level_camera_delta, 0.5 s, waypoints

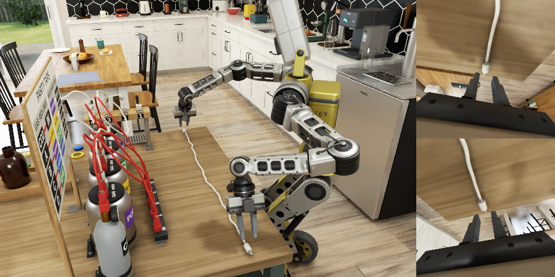R -142 718 1608, -12 90 42, -96 0 -27, 25. L 108 718 777, 9 90 -42, 98 0 20, 27. Base. Camera 1535, -1 45 89, 100 2 0

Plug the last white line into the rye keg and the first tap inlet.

R504541497498499499500 L497541497503502502500 B500500500
